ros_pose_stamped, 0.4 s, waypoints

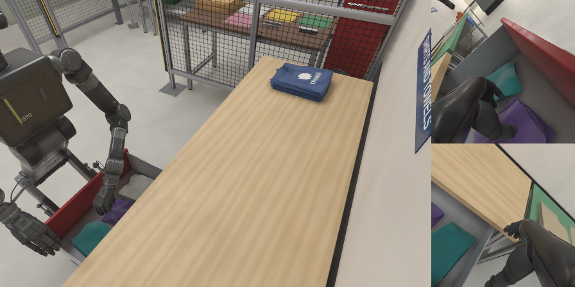R 323 -293 883, 0 0 -100, 100 1 0, 96, tips 15 -12 123, 21 106 124, 4 106 125, -13 107 122, -28 103 103. L 294 -56 698, 0 -3 -100, -1 100 -3, 38, tips 15 -8 124, 15 -78 125, 6 -44 74, -10 -40 66, -21 -39 60. Base. Camera 1028 -361 1761, -33 61 -72, 88 47 0
right_pose: {position: {x: 0.3232, y: -0.2930, z: 0.8827}, orientation: {x: 0.703, y: 0.711, z: -0.001, w: 0.000}}
right_gripper: {position: 0.0960}
right_thumb: {thumb_x: 0.0153, thumb_y: -0.0122, thumb_z: 0.1228}
right_index: {index_x: 0.0208, index_y: 0.1065, index_z: 0.1239}
right_middle: {middle_x: 0.0043, middle_y: 0.1062, middle_z: 0.1253}
right_ring: {ring_x: -0.0125, ring_y: 0.1072, ring_z: 0.1218}
right_little: {little_x: -0.0275, little_y: 0.1032, little_z: 0.1028}
left_pose: {position: {x: 0.2937, y: -0.0559, z: 0.6980}, orientation: {x: -0.004, y: 1.000, z: -0.014, w: 0.001}}
left_gripper: {position: 0.0380}
left_thumb: {thumb_x: 0.0152, thumb_y: -0.0075, thumb_z: 0.1244}
left_index: {index_x: 0.0152, index_y: -0.0776, index_z: 0.1253}
left_middle: {middle_x: 0.0061, middle_y: -0.0436, middle_z: 0.0743}
left_ring: {ring_x: -0.0099, ring_y: -0.0404, ring_z: 0.0663}
left_little: {little_x: -0.0208, little_y: -0.0388, little_z: 0.0596}
base: {forward: 0.0000, left: 0.0000, turn_left: 0.000}

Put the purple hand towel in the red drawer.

right_pose: {position: {x: 0.3232, y: -0.2930, z: 0.8827}, orientation: {x: 0.703, y: 0.711, z: 0.000, w: 0.001}}
right_gripper: {position: 0.0956}
right_thumb: {thumb_x: 0.0153, thumb_y: -0.0123, thumb_z: 0.1227}
right_index: {index_x: 0.0210, index_y: 0.1068, index_z: 0.1241}
right_middle: {middle_x: 0.0043, middle_y: 0.1061, middle_z: 0.1253}
right_little: {little_x: -0.0277, little_y: 0.1043, little_z: 0.1023}
left_pose: {position: {x: 0.2947, y: -0.0556, z: 0.6946}, orientation: {x: -0.004, y: 1.000, z: -0.016, w: 0.002}}
left_gripper: {position: 0.0290}
left_thumb: {thumb_x: 0.0149, thumb_y: -0.0147, thumb_z: 0.1245}
left_index: {index_x: 0.0153, index_y: -0.0786, index_z: 0.1251}
left_middle: {middle_x: 0.0065, middle_y: -0.0435, middle_z: 0.0745}
left_ring: {ring_x: -0.0099, ring_y: -0.0404, ring_z: 0.0660}
left_little: {little_x: -0.0208, little_y: -0.0397, little_z: 0.0596}
base: {forward: 0.0000, left: 0.0002, turn_left: 0.000}
